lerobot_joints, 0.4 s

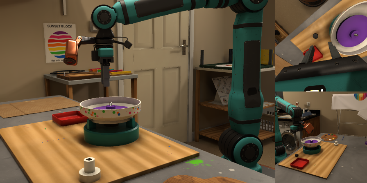R joints 46 -5 108 0 77 -3, 436 -394 172, 0 -1 -100, 68 73 -1, 48. Camera 1222 253 316, -83 -54 -18, -54 84 -2
{"j1.pos": 46.3, "j2.pos": -4.7, "j3.pos": 107.7, "j4.pos": -0.3, "j5.pos": 76.7, "j6.pos": -3.5, "grip.pos": 43}

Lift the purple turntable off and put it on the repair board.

{"j1.pos": 34.3, "j2.pos": -3.8, "j3.pos": 106.1, "j4.pos": 0.0, "j5.pos": 77.4, "j6.pos": -0.8, "grip.pos": 43}
